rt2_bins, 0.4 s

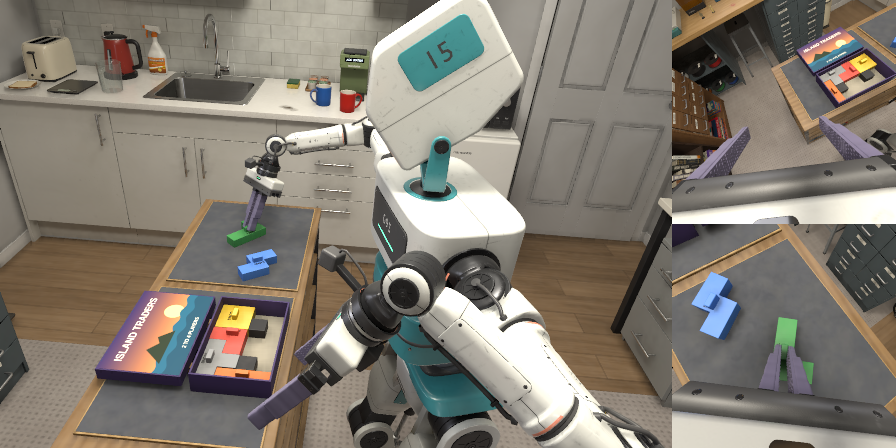R 395 -531 51, 34 21 -91, 53 -85 0, 11. L 386 313 301, 54 -24 -81, -55 -83 -13, 128. Base. Camera 441 796 854, -20 -83 -51, -98 20 5

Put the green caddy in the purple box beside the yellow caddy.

0 128 129 144 128 128 128 255 128 128 128 128 128 128 0 128 128 128
